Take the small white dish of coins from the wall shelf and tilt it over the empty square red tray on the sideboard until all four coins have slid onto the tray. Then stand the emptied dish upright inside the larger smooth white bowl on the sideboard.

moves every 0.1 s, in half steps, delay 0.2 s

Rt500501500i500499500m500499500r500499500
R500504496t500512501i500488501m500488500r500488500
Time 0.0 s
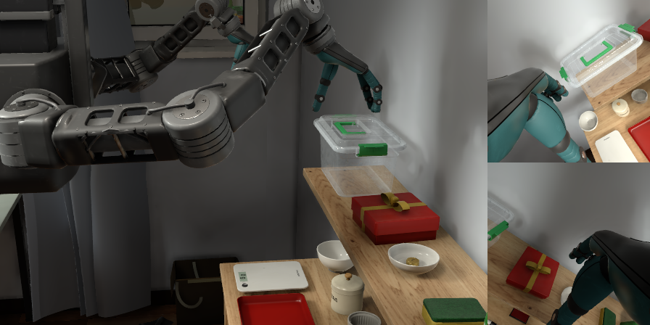C520 R550588569500600501599499510096t515488623i521606624m504606625r487607622e480580497 L504599677500600499401500490096t515512623i521394624m504394625r487393622e419602719

R501512490500498496500t500511501i500486501
R505526478502494492500t500514501i500487501m500488500r500489500
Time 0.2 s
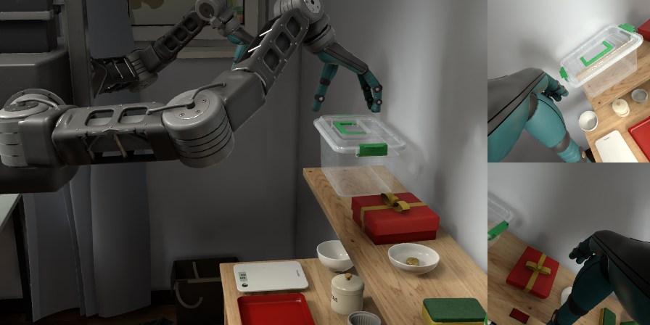C520 R550588568500600501599499510096t515491624i521601625m504603625r487603622e480581497 L504599677500600499401500490096t515512623i521394624m504394625r487393622e419602719

R508542464501490490500t500513500i500488500m500488500r500488500
R511558449503486486500t500512500i500489500m500488500r500488500
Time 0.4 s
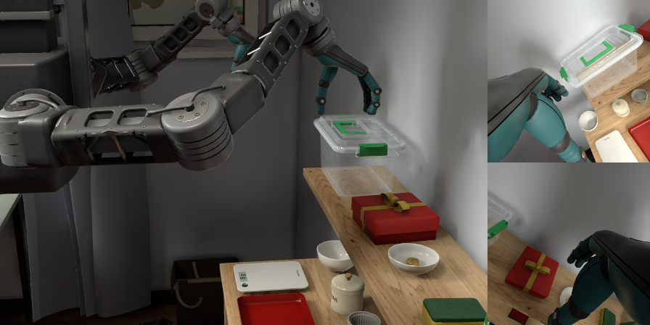C520 R550591567503600501599497512078t515500624i521591626m504594625r488595622e479582494 L504599677500600499401500490096t515512623i521394624m504394625r487393622e419602719

R515570439503484482500t500512500i500490500m500488500r500488500
R515578431505484480500t500511500i500488500m500488500r500488500
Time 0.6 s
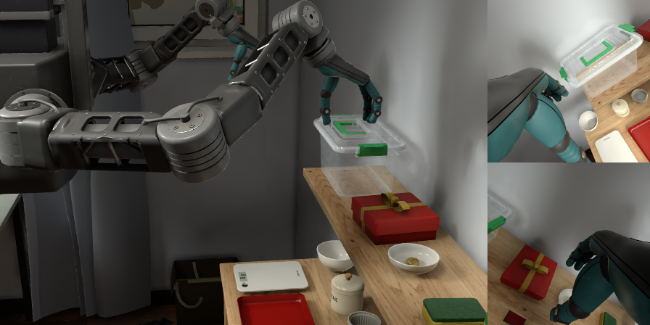C520 R552596562508600502598492517061t515509624i521584626m504586625r488586622e477587487 L504598677500600499401500490096t515512623i521394624m504394625r487393622e419602719

R516580429505482480500t500510500i500488500m500488500r500488500
R519580431507482480500t500509500i500488500m500488500r500488500
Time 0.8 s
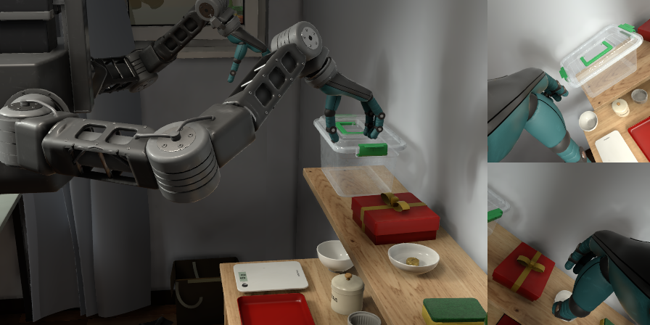C520 R554604555515599504596485522048t515515625i521577626m504579625r488579622e473592478 L504599677500600499401500490096t515512623i521394624m504394625r487393622e419602719

R525580433507482480500t500509500i500494500m500495500r500494500
R531578434507484480500t500503500i500496500m500495500r500494500
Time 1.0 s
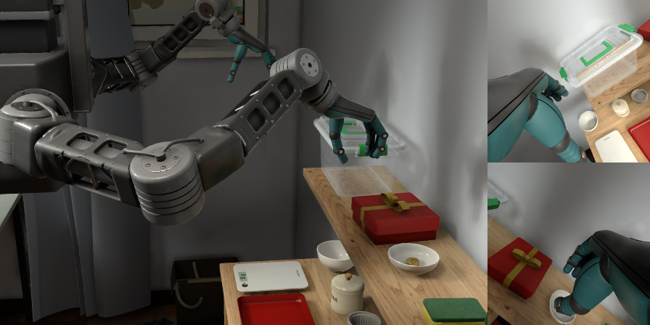C520 R556612548522597507593477528034t515521625i521569626m504571626r488571622e467597470 L504599677500600499401500490096t515512623i521394624m504394625r487393622e419602719

R539576436507484482500t500504500m500497500r500497500
R541568444507486484500t500502499i500497499m500498499
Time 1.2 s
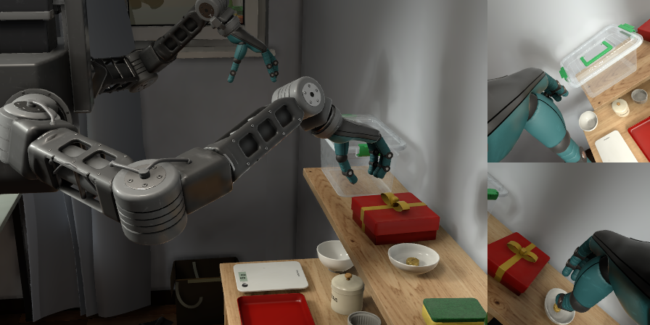C520 R559620541528595511589470533027t515525625i521567626m504569626r488568622e461601465 L504599677500600499401500490096t515512623i521394624m504394625r487393622e419602719

R540556454507488486500t501509498i500495498m500497499
R532540466505492490500t500503500i500498500m500499500
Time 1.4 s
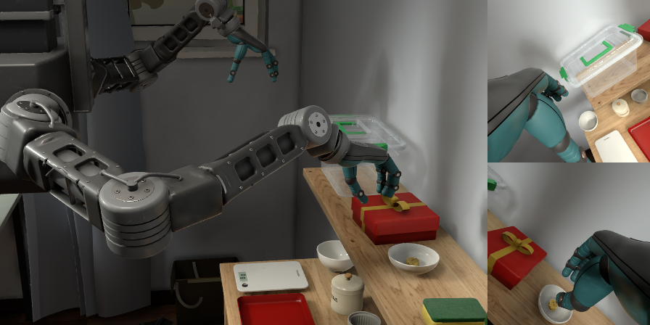C520 R564627535533593514586464537024t515527624i521565626m504566625r488566622e458604462 L504599677500600499401500490096t515512623i521394624m504394625r487393622e419602719

R523528477504494492500t500505499i500498500m500498500
R511514487t500508498i500496499m500497499
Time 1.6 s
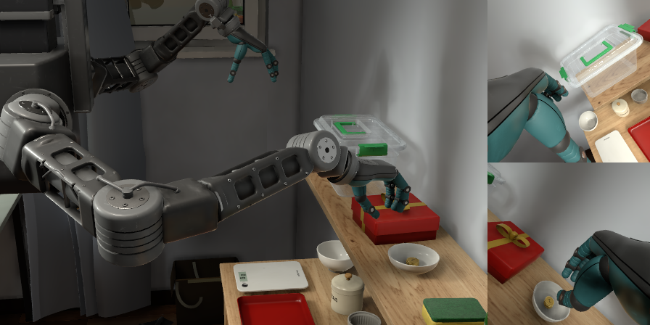C520 R567632532536592517583460539017t516531623i521562625m504565625r488566622e457606461 L504599677500600499401500490096t515512623i521394624m504394625r487393622e419602719

R504506496t500497500i500503500m500501500
R502500500
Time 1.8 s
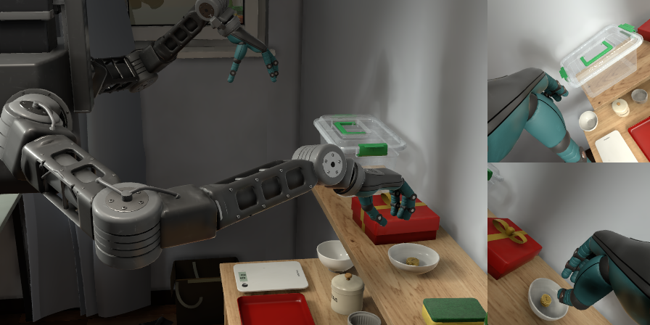C520 R569633530538591518581458540014t515534623i521561625m504564625r488566622e456607461 L504599677500600499401500490096t515512623i521394624m504394625r487393622e419602719

Rt500493502m500502501
hold
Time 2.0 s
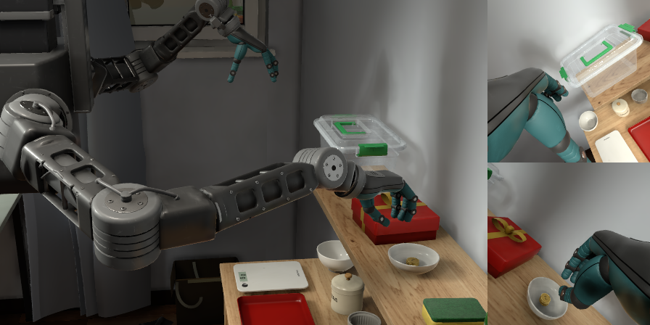C520 R569633530538591518581458540018t515531623i521564625m504565625r488566622e456607461 L504599677500600499401500490096t515512623i521394624m504394625r487393622e419602719

R500506500
R502516500498500504500
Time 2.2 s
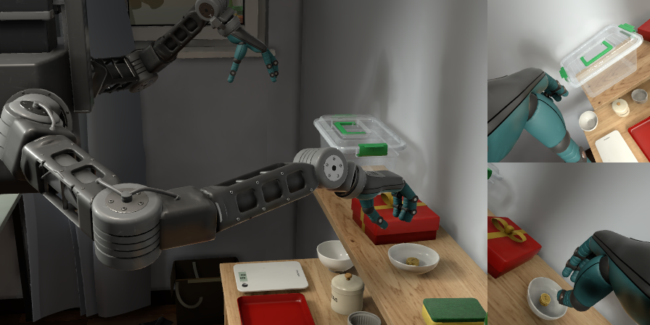C520 R569633530538591518581458540022t515528624i521565625m504565625r488566622e456607461 L504599677500600499401500490096t515512623i521394624m504394625r487393622e419602719

R506536502496500508500
R508554502495500510500
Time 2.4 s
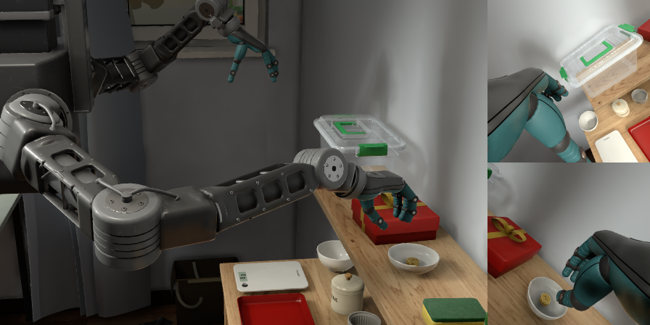C520 R569635530537591518582459540022t515528624i521565625m504565625r488566622e456607461 L504599677500600499401500490096t515512623i521394624m504394625r487393622e419602719

R508566502495500512500
R510568501495500512500
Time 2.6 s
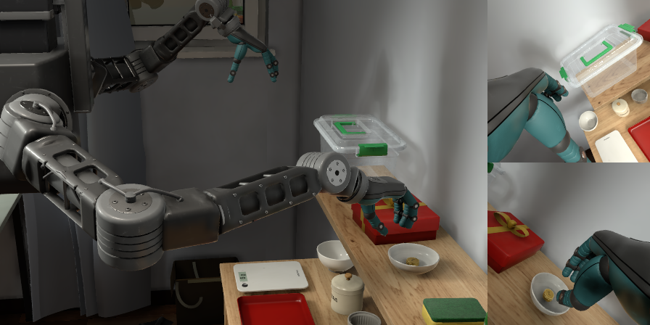C520 R570640530534593517583462541022t515528624i521565625m504565625r488566622e458608463 L504599677500600499401500490096t515512623i521394624m504394625r487393622e419602719

R510556501494500508500
R508546502
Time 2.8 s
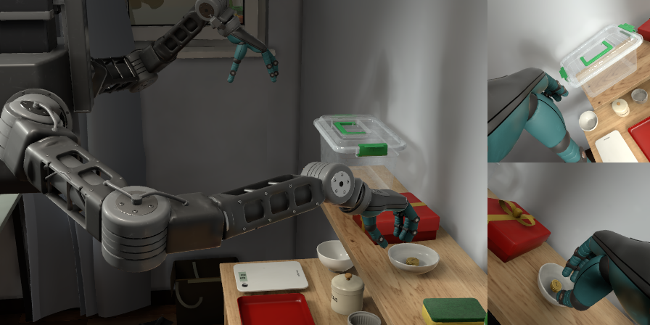C520 R571647530530594515585467541022t515528624i521565625m504565625r488566622e459610465 L504599677500600499401500490096t515512623i521394624m504394625r487393622e419602719

R506536502
R506530504
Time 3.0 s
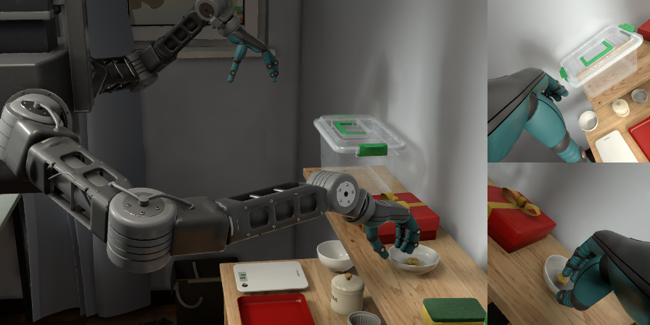C520 R572652530528595513585469542022t515528624i521565625m504565625r488566622e460611466 L504599677500600499401500490096t515512623i521394624m504394625r487393622e419602719

R506524504
R504516502
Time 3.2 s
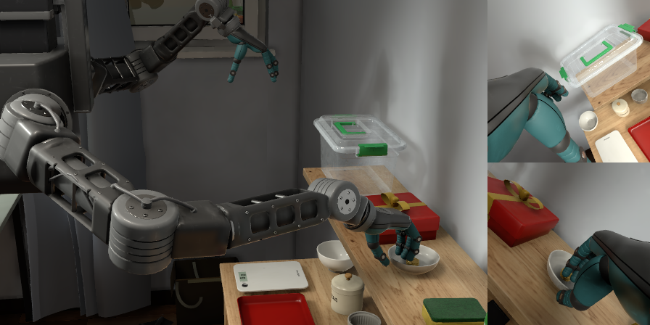C520 R572655531528595514585469542022t515528624i521565625m504565625r488566622e461612467 L504599677500600499401500490096t515512623i521394624m504394625r487393622e419602719

R502508500
R502502500
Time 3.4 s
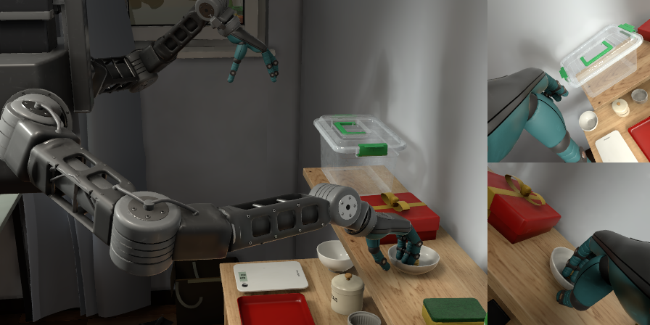C520 R573657531528595513585469542022t515528624i521565625m504565625r488566622e461613468 L504599677500600499401500490096t515512623i521394624m504394625r487393622e419602719

hold
hold
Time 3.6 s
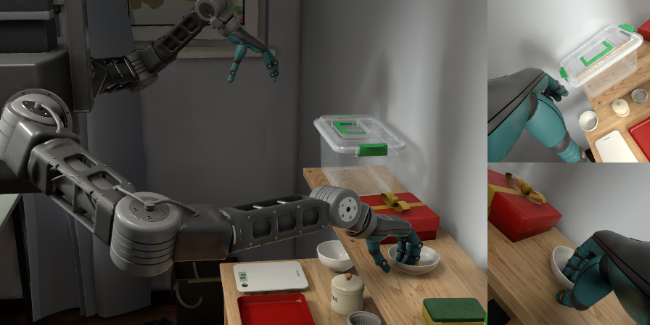C520 R573658531528595513585469542022t515528624i521565625m504565625r488566622e461613468 L504599677500600499401500490096t515512623i521394624m504394625r487393622e419602719

R500500500t500502500m500499500r500498500
R500502500t500506500i500496500m500495500r500495500
R500504500r500494500
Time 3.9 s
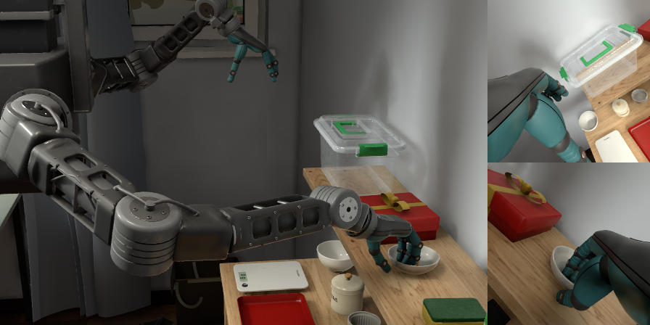C520 R573658531528595513585469542022t515528624i521565625m504565625r488566622e461613468 L504599677500600499401500490096t515512623i521394624m504394625r487393622e419602719

R500506500t500505500i500496500m500495500r500494500
R500506500t500505500i500496500m500495500r500494500
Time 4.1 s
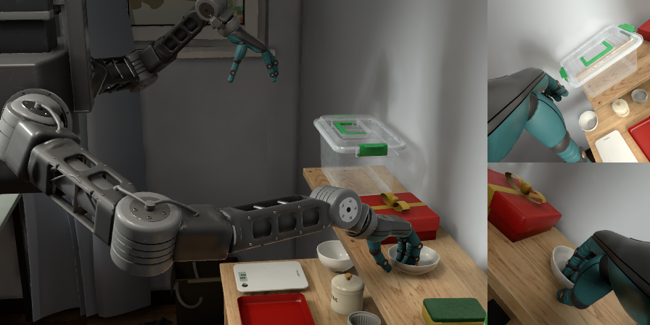C520 R573658531528595513585469542014t515533624i521563625m504562625r488562622e461613468 L504599677500600499401500490096t515512623i521394624m504394625r487393622e419602719

R500508500t499499500i500496500m500495500r500499500
R498510500500500502500i500496500m500495500
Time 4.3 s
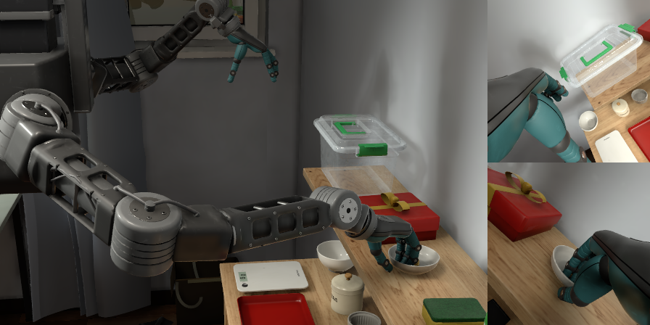C520 R573658531528595514585468542011t515534625i521561625m504559625r487559622e461613468 L504599677500600499401500490096t515512623i521394624m504394625r487393622e419602719

R498510498i500501500m500495500
Ri500501500m500494500
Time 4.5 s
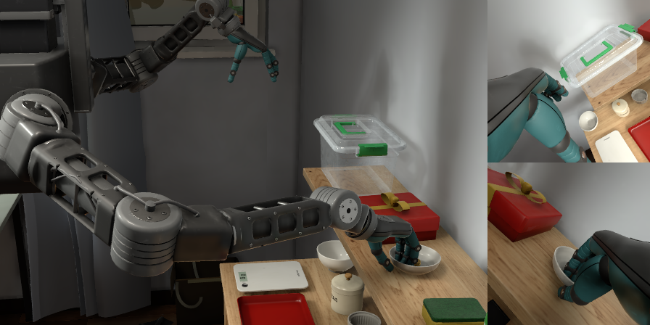C520 R573658531528595514585468542009t515534625i521559625m504557626r487559622e461613468 L504598677500600499401500490096t515512623i521394624m504394625r487393622e419602719

R496508498502500498500t500504499i500498499m500499499r500499499
R494504498504500494500t501511497i500494498m500498498r500498499
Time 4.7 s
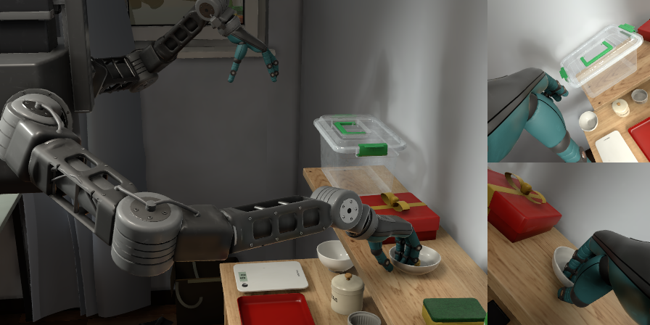C520 R573658531529595514585468542010t515532625i521559625m504555626r488559622e461613468 L504598677500600499401500490096t515512623i521394624m504394625r487393622e419602719

R494496496507500486500t501517495i499491497m500496497r500498499
R494484496511500477500t501517494i499490497m500494497
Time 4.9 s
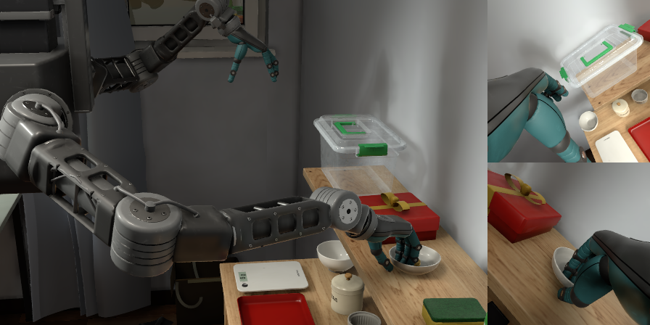C520 R573658531531594515584466541007t515534624i521558625m504555625r488558621e460614468 L504599677500600499401500490096t515512623i521394624m504394625r487393622e419602719

R484474495513498473500t501515495r500498499
R468474494513496475500
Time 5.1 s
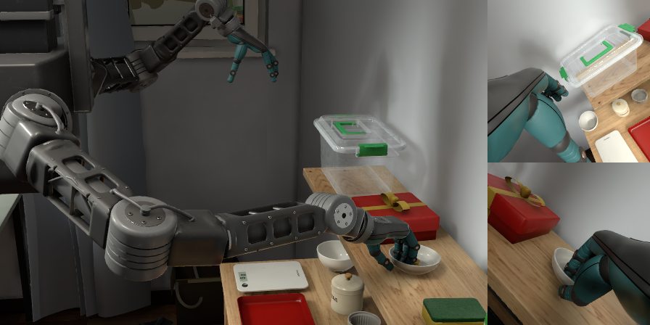C520 R573656531538591518582458540003t515537623i520557625m504555625r487558621e458615466 L504599677500600499401500490096t515512623i521394624m504394625r487393622e419602719

R443474489513494479500t501512496i500491497m501495498
R423476488511490483500i500491497r500498500
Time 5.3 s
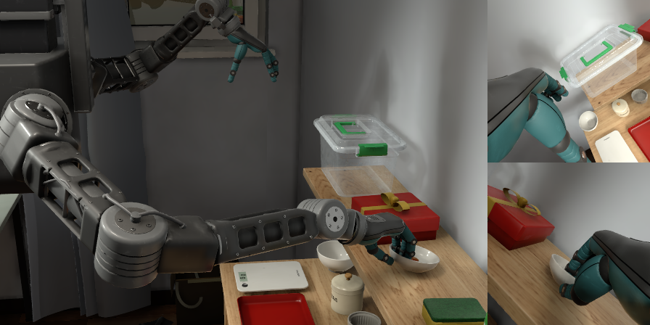C520 R570653530546586523577449539000t516540623i520556625m503553624r487557621e454616462 L504598677500600499401500490096t515512623i521394624m504394625r487393622e419602719

R407476487507488488500
R401476485505486490500
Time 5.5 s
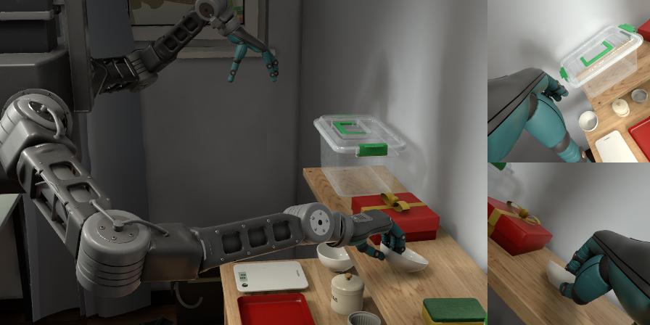C520 R563651529550582527572443539000t516540623i521555625m504552624r487557621e446617457 L504599677500600499401500490096t515512623i521394624m504394625r487393622e419602719

R395482485507484490500t500511496r501497499
R397488485509482490500
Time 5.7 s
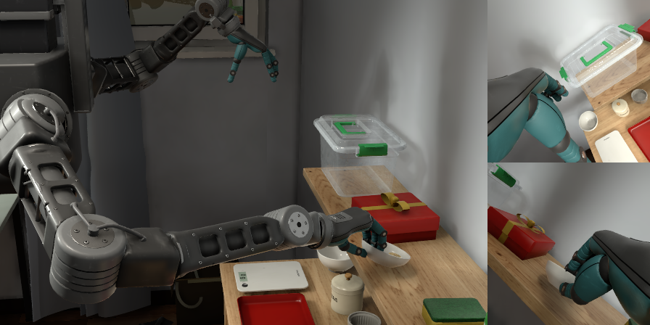C520 R553648528552580531568440541000t516540623i521555625m504552624r487557621e438615451 L504598677500600499401500490096t515512623i521394624m504394625r487393622e419602719

R411494490509484490500
R430496494508486492500
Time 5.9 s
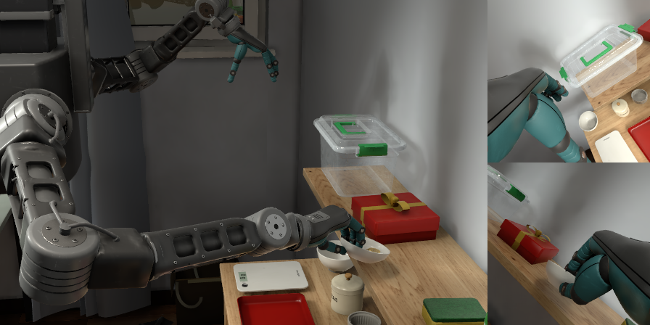C520 R542647527553577537563436544000t516540623i521555625m504552624r488556621e430612446 L504599677500600499401500490096t515512623i521394624m504394625r487393622e419602719

R442500497506486492500t499511496m500498500
R454498494506488494500
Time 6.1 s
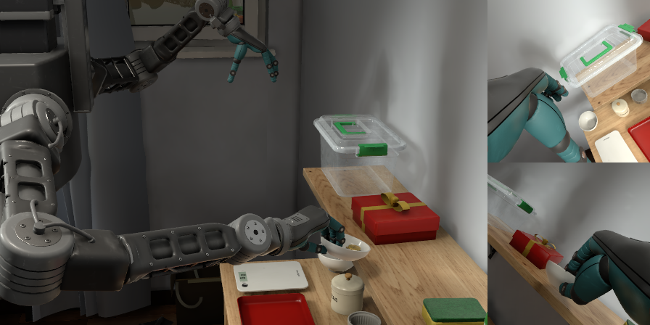C520 R534647526553574541559433545000t516539623i521555625m504552624r488556621e423611444 L504599677500600499401500490096t515512623i521394624m504394625r487393622e419602719

R466500496504492496500
R482500499
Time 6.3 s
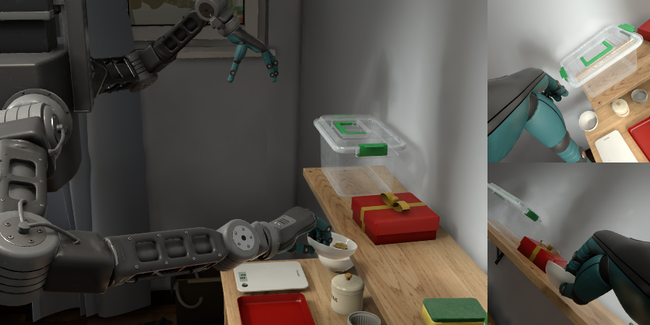C520 R529647526553572545555431546000t516539623i521555625m504552625r488556621e419610443 L504599677500600499401500490096t515512623i521394624m504394625r487393622e419602719

R494498500502498498500
R500498500
